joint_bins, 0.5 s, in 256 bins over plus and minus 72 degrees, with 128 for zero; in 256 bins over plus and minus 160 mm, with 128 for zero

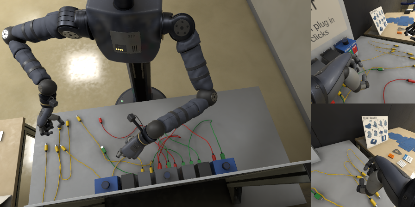R joints -15 72 -10 133 18 -62 111, 445 -338 178, 33 34 -88, 71 -70 0, 16, tips 17 25 106, 17 69 108, 6 44 74, -10 40 66, -21 39 60. L joints 42 29 -50 103 59 -63 31, 509 -5 201, -24 -41 -88, -86 51 -1, 14, tips 17 -26 107, 17 -68 107, 6 -43 75, -10 -40 66, -21 -39 60. Torso joints 853. Base. Camera 694 145 1108, -41 -1 -91, -4 100 1

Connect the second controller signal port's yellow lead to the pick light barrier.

128 128 128 128 128 128 128 44 128 128 128 128 128 128 128 128 128 128 128 128 128 128 128 128 128 128 128 128 128 128 38 128 128 128 128 128 128 128 128 128 128 128 128 128 128 128 128 128 128 97
